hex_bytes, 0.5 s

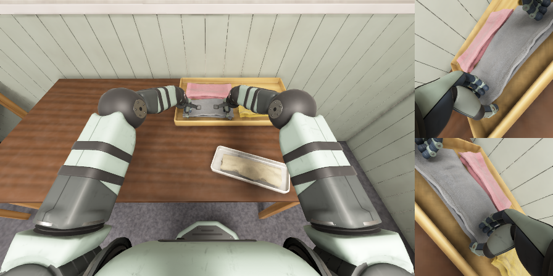R 97 579 558, 0 100 -8, -9 8 99, 33, tips 13 17 104, 18 62 105, 4 62 105, -10 62 102. L -98 580 556, 1 100 -8, -9 -8 -99, 32, tips 13 -17 104, 18 -62 105, 3 -62 105, -10 -63 102. Base. Head 0 55. Camera 623, 0 82 57, 100 0 0

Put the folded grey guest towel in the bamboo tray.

8206846147DD8097FF97980080080080080080080080080080080080082396B61B83A7FA801996800800800800800800800800800800800800800800800800800
